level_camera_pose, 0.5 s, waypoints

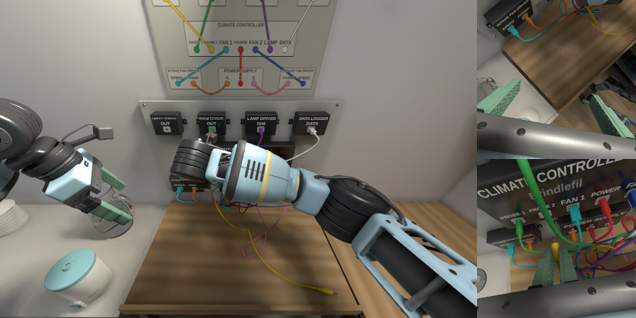R -89 333 395, 0 75 66, 100 0 -1, 10. L -268 279 250, 30 93 21, 58 0 -81, 110. Base. Head 0 34. Camera 580, 0 55 83, 100 0 0
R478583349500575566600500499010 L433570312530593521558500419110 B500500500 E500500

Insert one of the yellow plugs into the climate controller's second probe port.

R476584356500574567600500500000 L433570313
